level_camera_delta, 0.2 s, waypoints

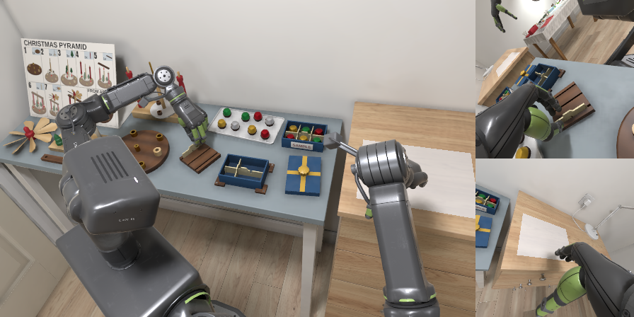R 237 620 454, 0 100 0, 72 0 70, 96, tips 15 -12 123, 21 106 124, 4 106 125, -13 107 122, -28 104 102. L -230 799 861, 4 100 -5, -70 7 71, 15, tips 15 -32 124, 24 -62 125, 7 -62 125, -10 -40 66, -22 -39 60. Base. Camera 848, -8 72 69, 99 11 0

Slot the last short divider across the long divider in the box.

R500500500 L500511500500500500501t500500500i500500500m500500500r500500499l500500500 B500500500
